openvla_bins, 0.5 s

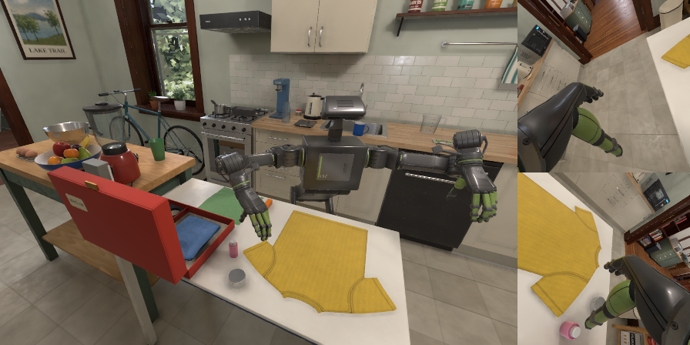R -15 181 775, -8 93 35, 76 29 -58, 96, tips 15 -12 123, 21 106 124, 4 106 125, -13 107 122, -28 104 102. L 670 114 762, -1 89 45, 3 -45 89, 96, tips 15 12 123, 21 -106 124, 4 -106 125, -13 -107 122, -28 -104 102. Base. Camera 1469, 1 -89 -45

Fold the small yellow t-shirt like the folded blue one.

120 121 147 144 130 112 255 128 128 128 128 128 128 128 128 128 128 128 128 128 128 128 128 128 128 128 128 128 255 128 128 128 128 128 128 128 128 128 128 128 128 128 128 128 128 128 128
